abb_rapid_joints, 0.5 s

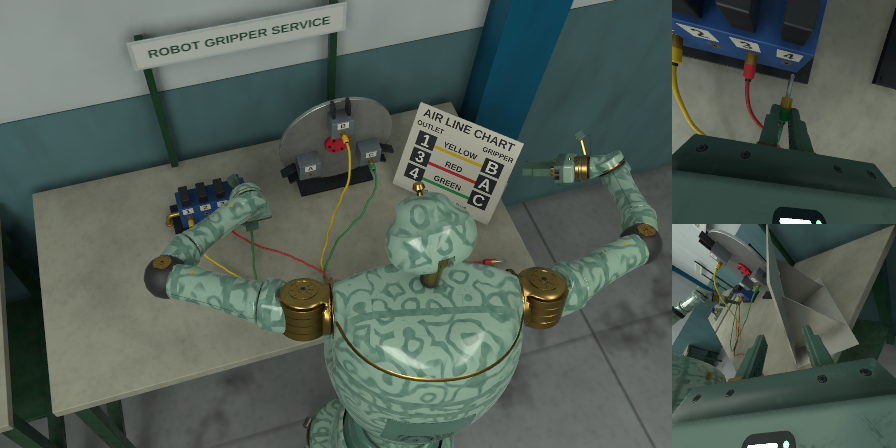R joints 78 67 -88 64 -41 83 -92, 541 -379 179, 30 88 -36, 73 -45 -50, 50. L joints 73 72 -83 114 82 -80 83, 475 376 79, 33 7 -94, 22 -98 1, 14. Torso joints 326. Base. Camera -507 252 1647, 52 -6 -85, -7 -100 3
T_ROB_R: MoveAbsJ [78.4,67.4,-87.5,64.4,-41.0,83.0,-92.0], vmax, fine, tool0;
T_ROB_R: g_MoveTo 49.8;
T_ROB_L: MoveAbsJ [73.1,72.5,-82.7,114.1,82.1,-79.8,83.1], vmax, fine, tool0;
T_ROB_L: g_MoveTo 13.8;
Set_torso [325.9];
Set_base [0.0,0.0,0.0];

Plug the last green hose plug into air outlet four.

T_ROB_L: MoveAbsJ [71.8,72.1,-82.8,111.5,80.8,-77.1,80.7], vmax, fine, tool0;
T_ROB_L: g_MoveTo 0.0;
Set_base [-0.1,-0.1,0.0];
